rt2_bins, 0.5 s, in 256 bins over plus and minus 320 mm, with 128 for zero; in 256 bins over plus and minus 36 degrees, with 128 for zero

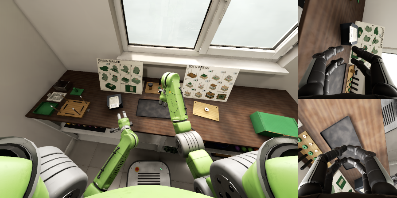R 521 -113 175, 11 0 -99, -86 51 -9, 0, tips 18 -7 146, 18 6 146, -18 6 146, -18 -7 146. L 444 195 123, 81 37 -45, 45 9 89, 20, tips 19 18 146, 18 -18 146, -18 -17 147, -18 18 147. Base. Head 0 54. Camera 105 0 800, 59 0 -81, 0 -100 0

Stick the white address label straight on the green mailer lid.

0 128 128 128 128 128 128 255 128 128 128 128 128 128 128 128 128 128 128 128 153 151 112 135 106 143 215 128 128 128 128 128 128 128 128 128 128 128 128 128 128 128 128 128
